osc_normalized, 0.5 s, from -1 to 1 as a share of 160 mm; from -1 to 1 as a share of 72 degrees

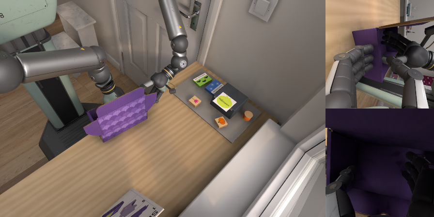R 451 140 814, 35 10 -93, 8 -99 -8, 104, tips 0 -61 145, 23 61 147, 0 61 147, -23 58 147. L 461 236 851, -4 -91 -41, -24 -39 89, 27, tips 0 23 145, 23 -22 146, 0 -21 147, -23 -22 146. Base. Camera 904 -109 1608, -38 41 -83, 69 72 5

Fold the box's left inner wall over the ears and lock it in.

[0.011, 0.055, -0.012, -0.032, 0.001, -0.011, -0.96, 0.000, -0.076, -0.013, 0.000, 0.047, 0.005, 0.000, 0.051, 0.000, 0.000, 0.090, -0.010, 0.001, 0.001, 0.000, 0.000, 0.000, 0.000, 0.58, 0.000, 0.000, 0.000, 0.000, 0.000, 0.000, 0.000, 0.000, 0.000, 0.000, 0.000, 0.000, 0.000, 0.000, 0.000]
